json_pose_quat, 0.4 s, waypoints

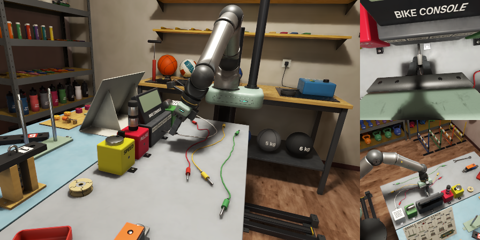R 664 -115 48, -1 -41 -91, -100 1 0, 12. Base. Camera 1398 118 347, -91 -26 -32, -29 95 5
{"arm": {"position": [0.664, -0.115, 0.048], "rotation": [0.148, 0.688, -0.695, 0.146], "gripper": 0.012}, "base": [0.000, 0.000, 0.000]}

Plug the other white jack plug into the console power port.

{"arm": {"position": [0.664, -0.133, 0.049], "gripper": 0.000}}
